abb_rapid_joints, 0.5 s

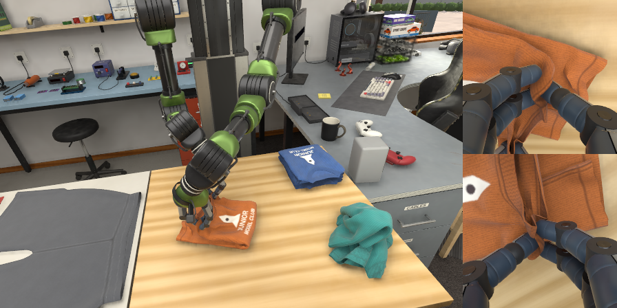R joints -7 -3 117 28 -82 129, 486 -124 67, 12 -3 -99, -50 -87 -3, 0, tips 0 -9 146, 12 4 146, -12 5 148. L joints -31 47 43 38 -81 112, 597 -169 67, -12 5 -99, -15 -99 -4, 0, tips 0 5 146, 12 -7 147, -12 -6 148. Torso joints 616. Base. Camera 1134 -121 632, -83 9 -55, 16 99 -7
T_ROB_R: MoveAbsJ [-7.3,-3.3,117.5,28.5,-82.1,128.9], vmax, fine, tool0;
T_ROB_R: g_MoveTo 0.0;
T_ROB_R: Set_thumb [0.0,-8.9,145.6];
T_ROB_R: Set_index [11.5,4.0,146.2];
T_ROB_R: Set_middle [-11.5,4.8,147.9];
T_ROB_L: MoveAbsJ [-31.0,47.0,43.0,37.6,-81.4,112.3], vmax, fine, tool0;
T_ROB_L: g_MoveTo 0.0;
T_ROB_L: Set_thumb [0.0,4.8,146.1];
T_ROB_L: Set_index [11.5,-7.0,147.5];
T_ROB_L: Set_middle [-11.5,-5.6,147.6];
Set_torso [616.4];
Set_base [0.0,0.0,0.0];

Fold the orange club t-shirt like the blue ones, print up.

T_ROB_R: MoveAbsJ [-10.3,-0.2,119.1,25.8,-86.1,133.4], vmax, fine, tool0;
T_ROB_R: Set_thumb [0.0,18.8,128.9];
T_ROB_R: Set_index [11.5,-15.4,135.3];
T_ROB_R: Set_middle [-11.5,-18.7,134.5];
T_ROB_L: MoveAbsJ [-29.1,44.7,51.5,37.9,-85.8,115.9], vmax, fine, tool0;
T_ROB_L: Set_thumb [0.0,-23.2,128.7];
T_ROB_L: Set_index [11.5,16.4,135.7];
T_ROB_L: Set_middle [-11.5,18.1,134.8];
Set_base [0.0,-0.1,0.0];
